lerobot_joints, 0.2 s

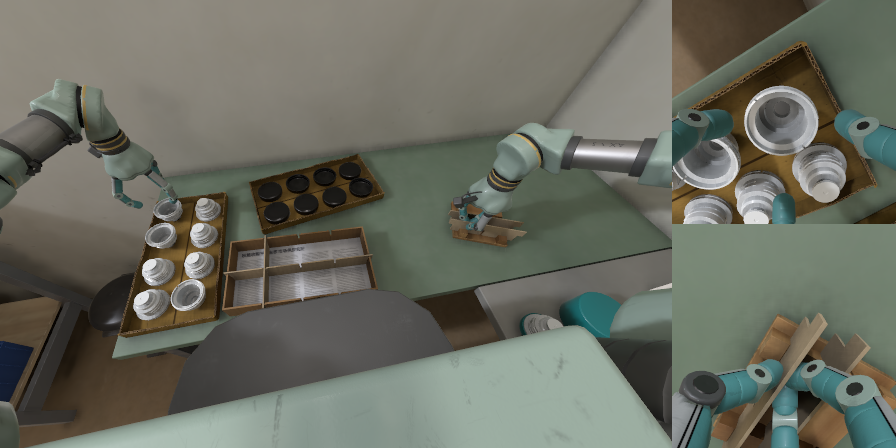R joints 104 72 -127 107 -115 78 -144, 410 -438 51, 0 0 -100, 92 -40 0, 0, tips 0 -9 146, 5 4 146, -6 4 146. L joints 84 39 -87 57 -127 105 -15, 619 363 103, 0 0 -100, 100 0 0, 79, tips 0 47 147, 41 -24 147, -41 -24 147. Torso joints 384. Base. Camera 98 -15 589, 57 -11 -81, -19 -98 0
{"right_j1.pos": 103.6, "right_j2.pos": 71.7, "right_j3.pos": -126.5, "right_j4.pos": 106.6, "right_j5.pos": -114.7, "right_j6.pos": 77.7, "right_j7.pos": -144.4, "right_grip.pos": 0, "right_thumb_x.pos": 0.0, "right_thumb_y.pos": -8.7, "right_thumb_z.pos": 146.0, "right_index_x.pos": 4.5, "right_index_y.pos": 4.1, "right_index_z.pos": 145.6, "right_middle_x.pos": -5.6, "right_middle_y.pos": 4.2, "right_middle_z.pos": 145.6, "left_j1.pos": 84.1, "left_j2.pos": 38.9, "left_j3.pos": -86.9, "left_j4.pos": 57.3, "left_j5.pos": -126.7, "left_j6.pos": 105.0, "left_j7.pos": -14.7, "left_grip.pos": 55, "left_thumb_x.pos": 0.0, "left_thumb_y.pos": 47.3, "left_thumb_z.pos": 146.7, "left_index_x.pos": 40.9, "left_index_y.pos": -23.6, "left_index_z.pos": 146.5, "left_middle_x.pos": -40.9, "left_middle_y.pos": -23.7, "left_middle_z.pos": 146.5, "t1.pos": 384.2, "forward.pos": 0.0, "left.pos": 0.0, "turn_left.pos": 0.0}

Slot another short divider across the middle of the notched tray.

{"right_j1.pos": 103.6, "right_j2.pos": 71.6, "right_j3.pos": -126.5, "right_j4.pos": 106.6, "right_j5.pos": -114.7, "right_j6.pos": 77.7, "right_j7.pos": -144.4, "right_grip.pos": 35, "right_thumb_x.pos": 0.0, "right_thumb_y.pos": 25.4, "right_thumb_z.pos": 119.4, "right_index_x.pos": -31.9, "right_index_y.pos": -18.0, "right_index_z.pos": 103.1, "right_middle_x.pos": 31.8, "right_middle_y.pos": -18.9, "right_middle_z.pos": 103.1, "left_j1.pos": 84.1, "left_j2.pos": 38.9, "left_j3.pos": -86.9, "left_j4.pos": 57.3, "left_j5.pos": -126.7, "left_j6.pos": 105.0, "left_j7.pos": -14.7, "left_grip.pos": 55, "left_thumb_x.pos": 0.0, "left_thumb_y.pos": 47.3, "left_thumb_z.pos": 147.0, "left_index_x.pos": 41.2, "left_index_y.pos": -23.9, "left_index_z.pos": 146.5, "left_middle_x.pos": -41.1, "left_middle_y.pos": -23.9, "left_middle_z.pos": 146.5, "t1.pos": 384.2, "forward.pos": 0.0, "left.pos": 0.0, "turn_left.pos": 0.0}
